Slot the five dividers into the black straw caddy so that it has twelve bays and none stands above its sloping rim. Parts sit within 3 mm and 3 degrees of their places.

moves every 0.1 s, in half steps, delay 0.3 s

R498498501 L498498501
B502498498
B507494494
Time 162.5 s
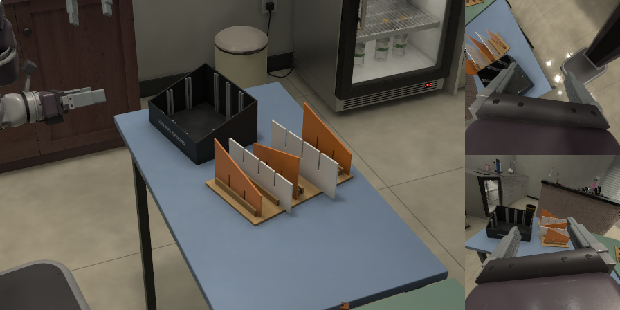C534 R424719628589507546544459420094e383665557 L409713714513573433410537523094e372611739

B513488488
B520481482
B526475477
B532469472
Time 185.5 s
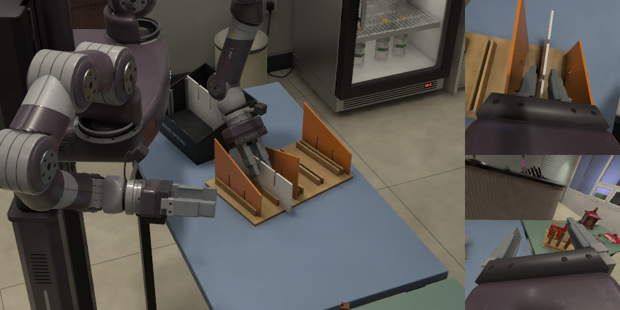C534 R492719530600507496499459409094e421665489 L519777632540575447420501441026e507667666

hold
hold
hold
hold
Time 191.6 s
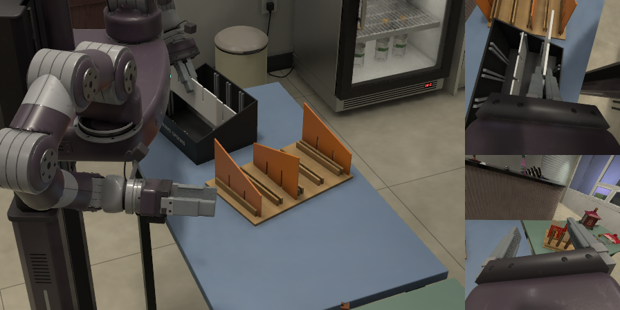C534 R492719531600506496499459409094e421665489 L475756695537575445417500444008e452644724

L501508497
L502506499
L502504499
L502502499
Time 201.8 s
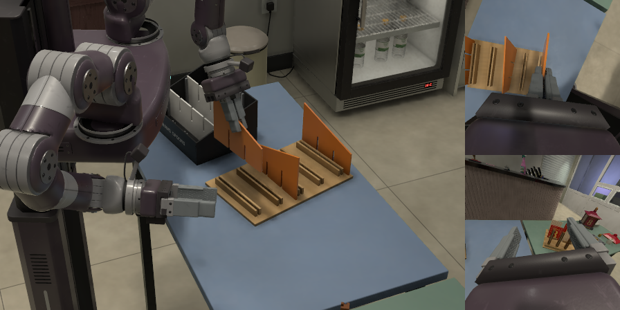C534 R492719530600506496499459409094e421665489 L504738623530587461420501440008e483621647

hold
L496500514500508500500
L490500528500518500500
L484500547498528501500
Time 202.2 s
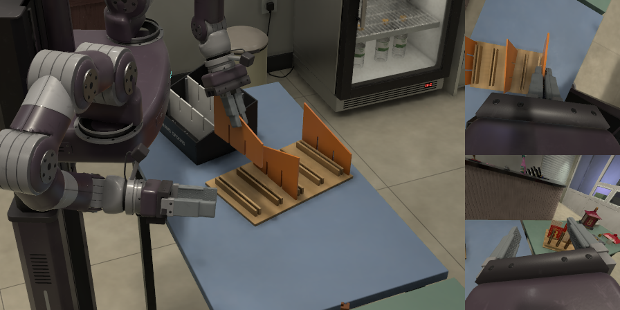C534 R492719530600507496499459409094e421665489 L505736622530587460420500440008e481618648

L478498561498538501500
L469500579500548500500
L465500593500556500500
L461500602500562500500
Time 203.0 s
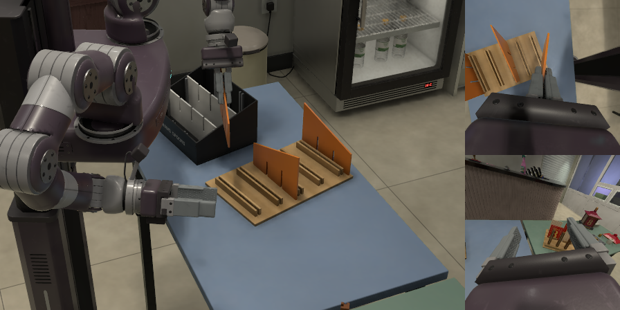C534 R492719530600507496499459409094e421665489 L495736649503586449400500494008e489618675

L458502610503566501500
L460502609504564503500
L463502605504562503500
L470500593503556501500
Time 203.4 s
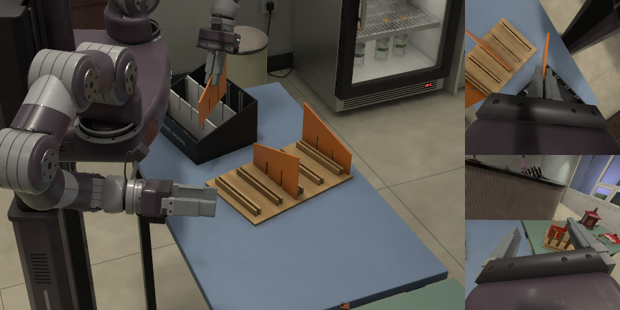C534 R492719531600507496499459409094e421665489 L485737675477586454411501545008e489619694

L476500578503546501500
L483500558503534501500
L489498540501524502500
L494498519501514502500
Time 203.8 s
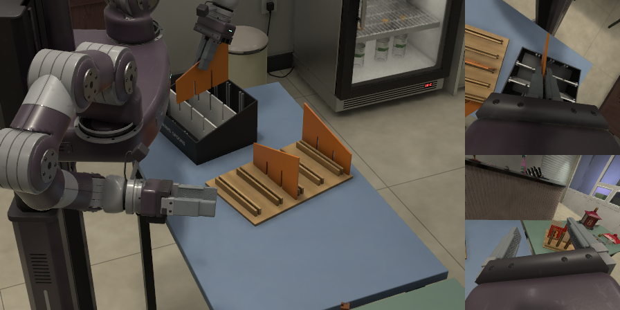C534 R492719531600507496499459409094e421665489 L479737695461586468435500576008e487621700

hold
L502498499
hold
hold
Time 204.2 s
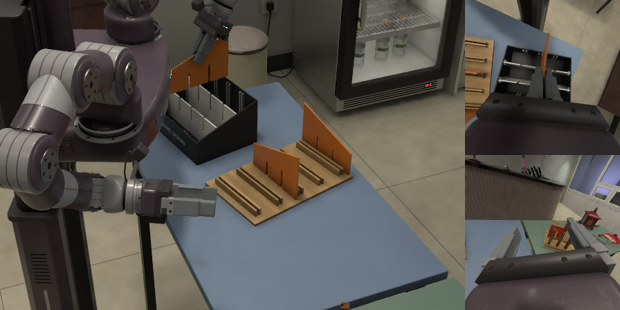C534 R492719531600507496499459409094e421665489 L477737700457586473444499583008e487622701

hold
hold
L501498497
hold
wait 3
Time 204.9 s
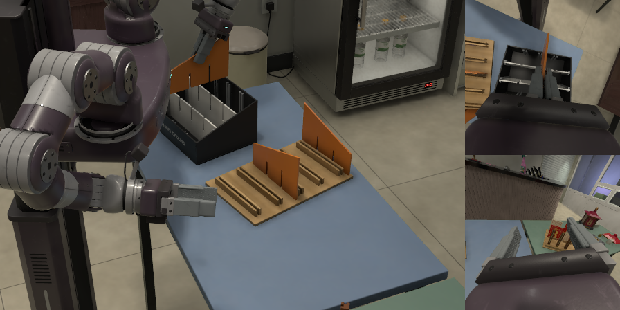C534 R492719531600507496499459409094e421665489 L477737700457586473444498583008e487622700

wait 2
L499502498
L501504497501500497500
L502506499
L502508499499500498500
L500510500499500498500
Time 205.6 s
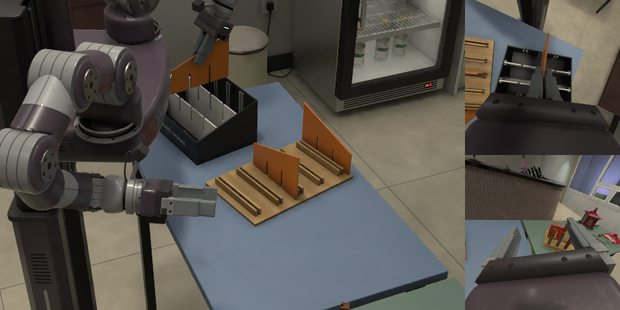C534 R492719531600507496499459409094e421665489 L477737700457586473444499583008e487622700

L500510500
L500508500
L500508500
L500508500
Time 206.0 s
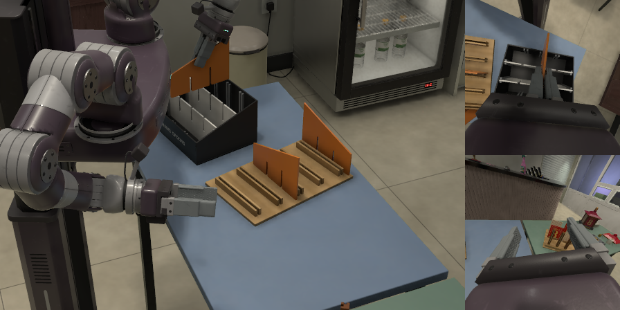C534 R492719531600507496499459409094e421665489 L478740700459587473444500583008e488624701

L500508500
L500508500
L500510500
L500510500
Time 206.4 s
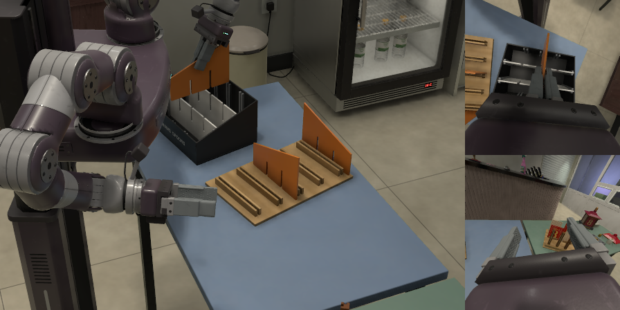C534 R492719531600507496499459409094e421665489 L478742699459587473444500583008e488625702

L500508500
L500504500
hold
hold
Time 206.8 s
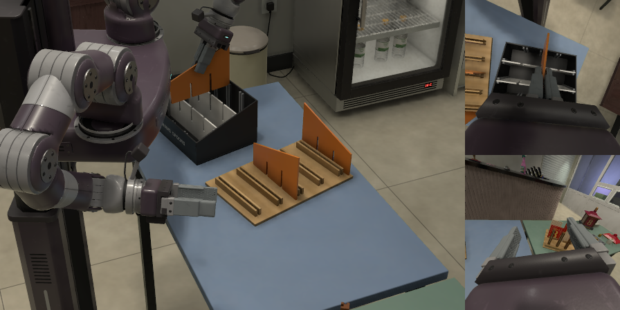C534 R492719531600507496499459409094e421665489 L478744700459587473444500583008e489627703

L499506498
L500516500
L500526500
L501532502
L501532502
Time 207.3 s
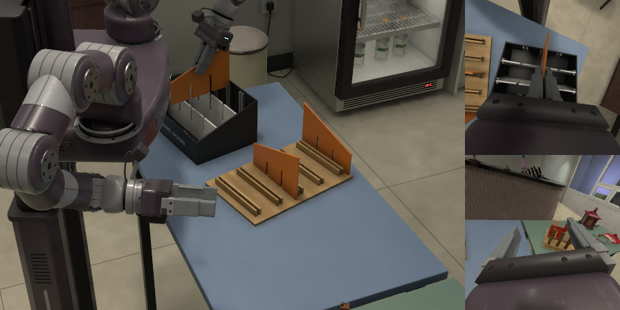C534 R492719531600507496499459409094e421665489 L478745699459587473444500583008e490628703

L501528502
L500524500
L499522498
L499520498
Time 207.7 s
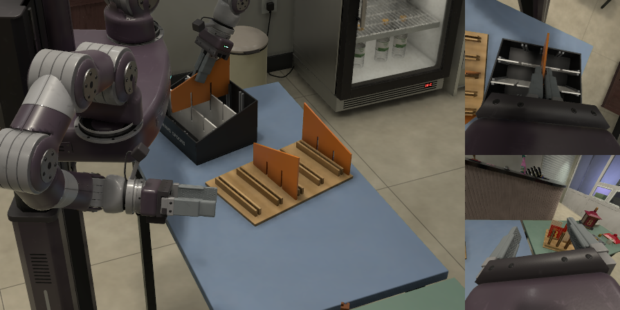C534 R492719531600507496499459409094e421665489 L478752700458587473444500583008e492634705

L500520500
L500522500
L500524500
L500526500
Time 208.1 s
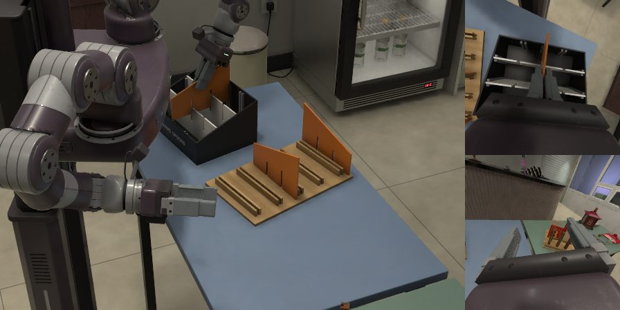C534 R492719531600507496499459409094e421665489 L478757700459587473444500583008e493639707

L500528500
L500530500
L500532500
L502530499
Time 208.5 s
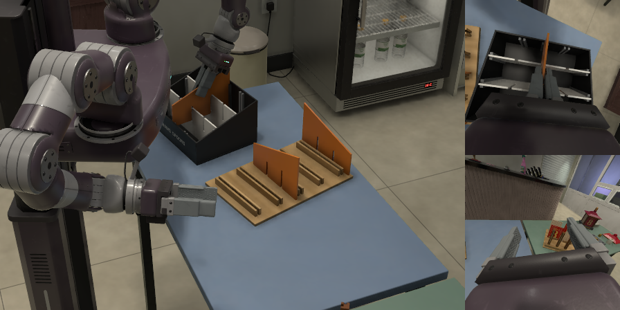C534 R492719531600507496499459409094e421665489 L478763700459587473444499583008e494646708

L500526500
L499520498
L499514498
L502510499
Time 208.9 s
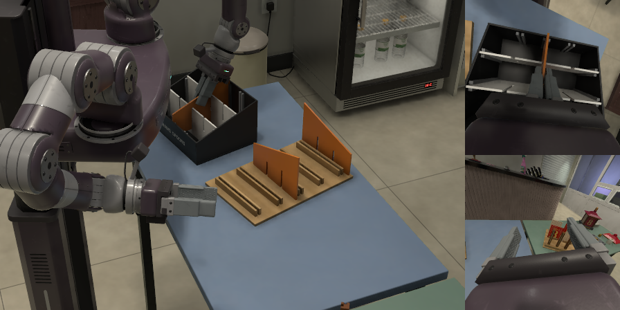C534 R492719531600507496499459409094e421665489 L478770700458587473444499583008e496652709

L502508499
hold
hold
hold
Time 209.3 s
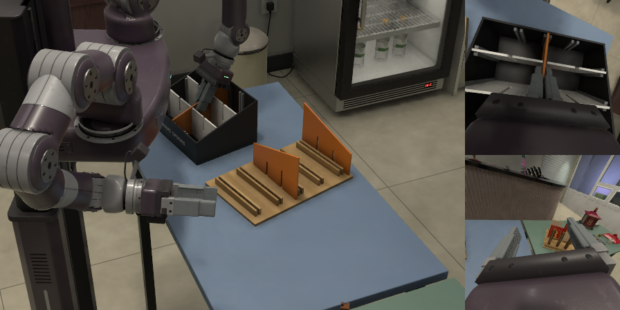C534 R492719531600507496499459409094e421665489 L478773700459587473444499583008e496655710

L500498500
hold
hold
hold
L500500500500500500518
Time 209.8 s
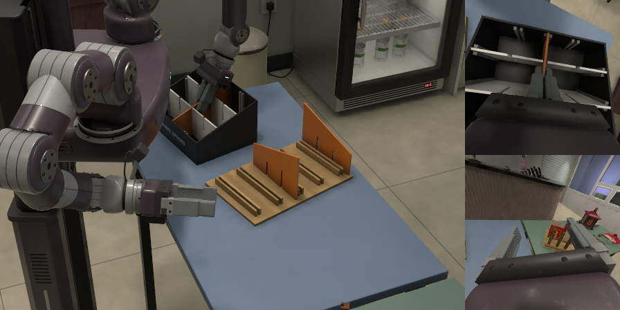C534 R492719531600507496499459409094e421665489 L478773700459587473444499583008e496655710

hold
hold
hold
L500498500
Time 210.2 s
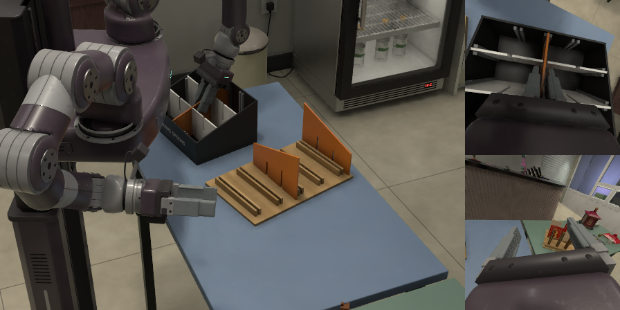C534 R492719531600507496499459409094e421665489 L478773700459587473444499583026e496655710

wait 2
L499486498
L499472498
L504454498500498500500
L509442495500494500500
L521436489500488500500
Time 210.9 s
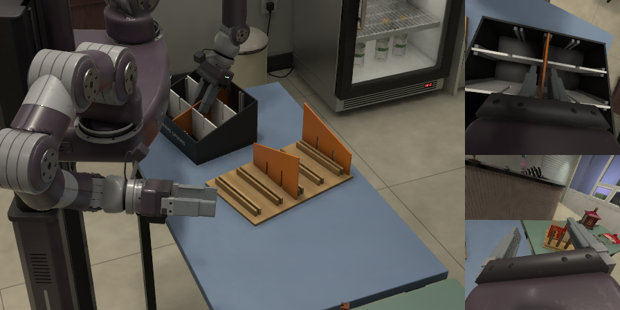C534 R492719531600507496499459409094e421665489 L478771700459587473444499583026e496652709

L537438480498478501500
L559450471498466501500
L578466464498456501500
L595484457498448501500
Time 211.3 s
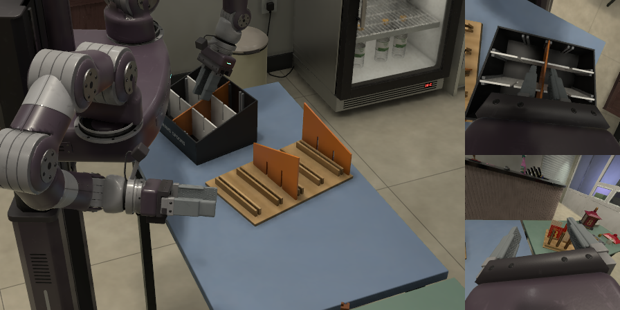C534 R492719531600506496499459409094e421665489 L480761699460587472441499581026e495643707

L605494451498442501500
L612500450499438498500
L613500452499436498500
L613500452499438498500
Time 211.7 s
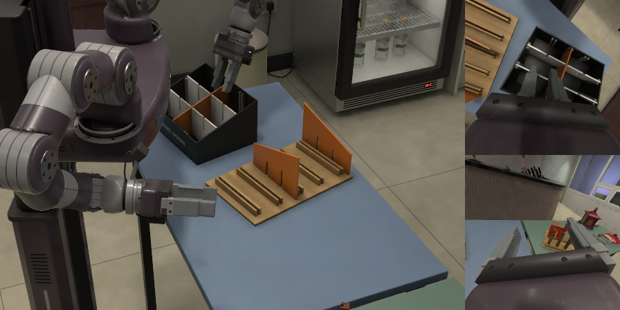C534 R492719531600506496499459409094e421665489 L496753691470587461420499560026e498637701

L613500452499438498500
L615500453498436496500
L615500456498436496500
L611500457499438498500
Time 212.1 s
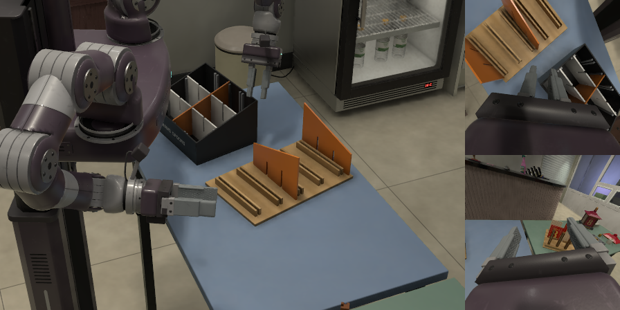C534 R492719531600507496499459409094e421665489 L522753679492587451401499514026e506640693

L607498459501440497500
L594498464501448497500
L578498472499456498500
L558498481499466498500
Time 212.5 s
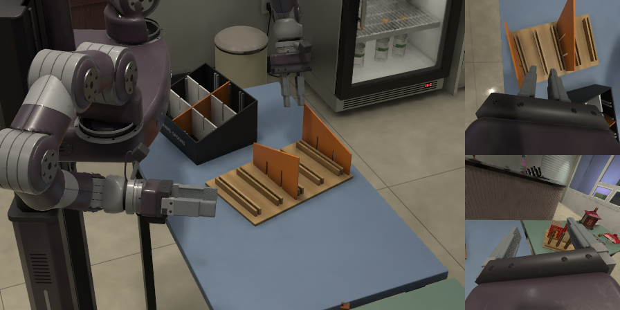C534 R492719531600507496499459409094e421665489 L546754669514587452405499470026e511641684

L541498488501476497500
L521500493
L506500499499496498500
L501498502
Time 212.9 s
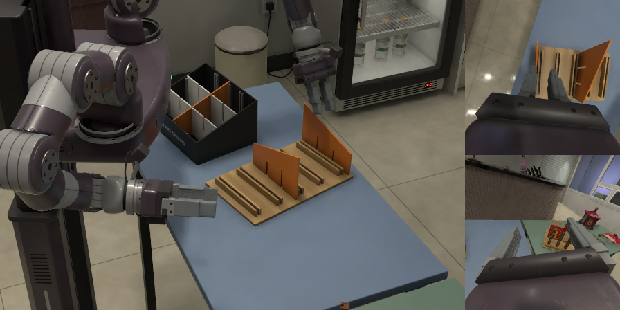C534 R492719530600507496499459409094e421665489 L561753663527587459417499444026e514642678

hold
hold
hold
hold
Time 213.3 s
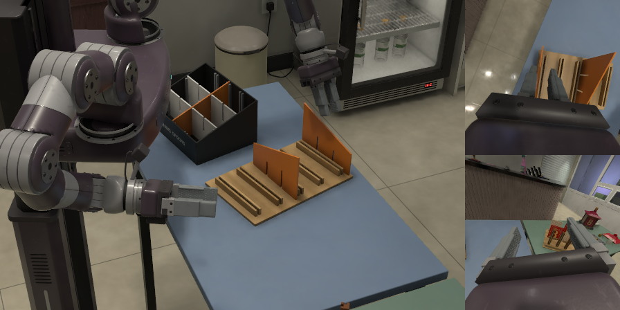C534 R492719530600507496499459409094e421665489 L562753662529587460419500441026e514643677

hold
hold
hold
L496498502
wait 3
L499514503
L499532503
L501550502
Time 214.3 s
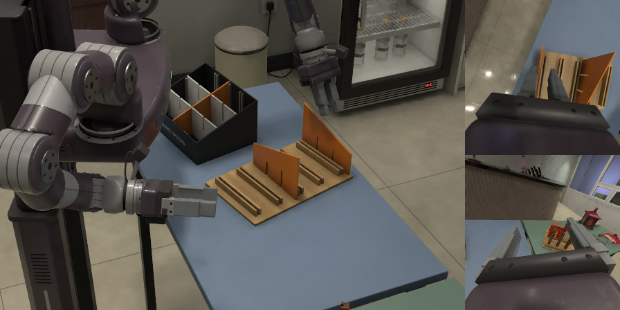C534 R492719530600507496499459409094e421665489 L562753663529587460419500441026e514642677

L501560502501498497500
L499558503
L499548503
L498534501
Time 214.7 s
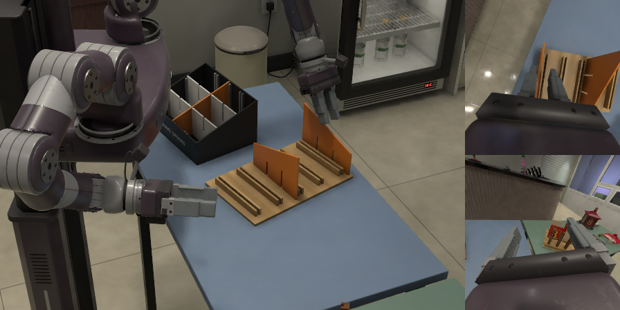C534 R492719530600507496499459409094e421665489 L563761663529587459419500441026e516648678

L498520501
L498508501
hold
hold
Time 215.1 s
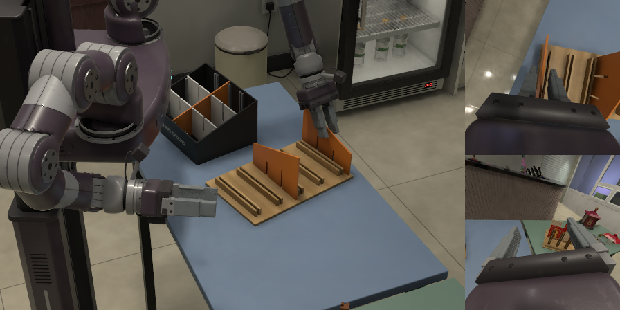C534 R492719530600507496499459409094e421665489 L563771663530586460419501441026e517658679

hold
hold
L498498501500500500474
hold
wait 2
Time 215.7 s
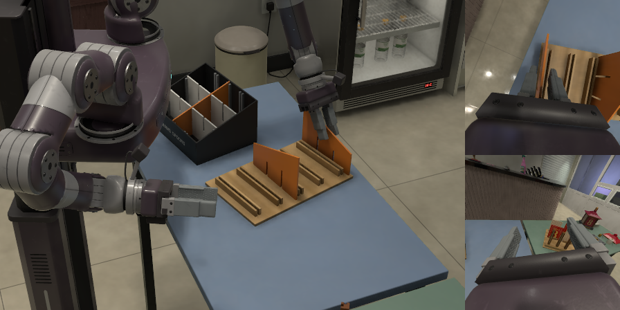C534 R492719530600507496499459409094e421665489 L563772663531586460420501441026e517659679

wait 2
L498490501
L498478501
L500456500
L498434501
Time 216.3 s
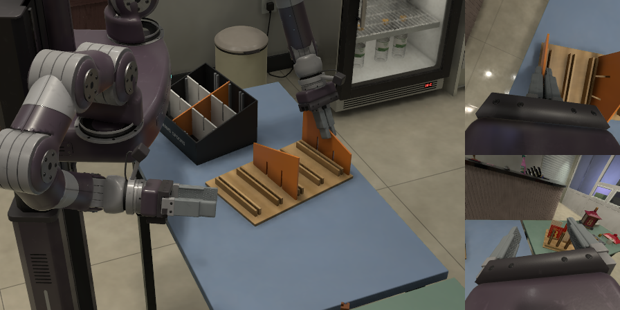C534 R492719530600507496499459409094e421665489 L563771663530586460420501441008e517659679

L498412501
L498400501
L498398501
L498404501
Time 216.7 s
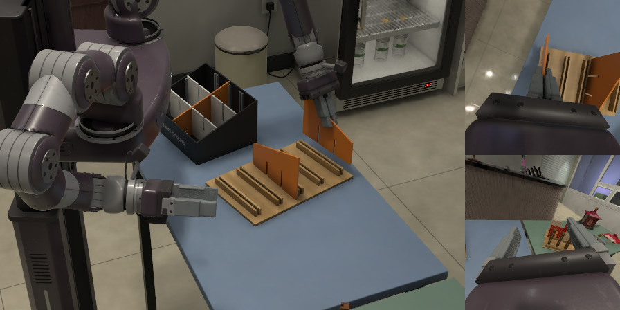C534 R492719530600507496499459409094e421665489 L563758663531586460420501440008e515647678

L498424501
L498446501
L498472501
hold
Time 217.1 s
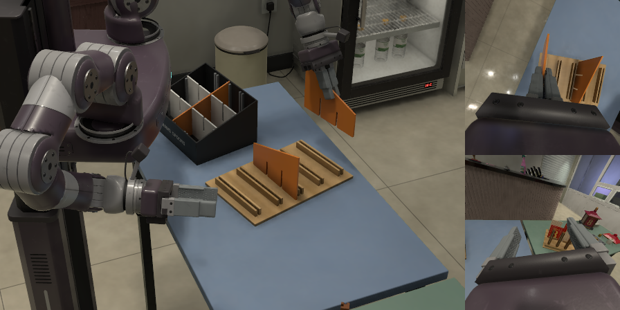C534 R492719530600507496499459409094e421665489 L563740663531586460420501440008e511634677

L500498500
hold
hold
hold
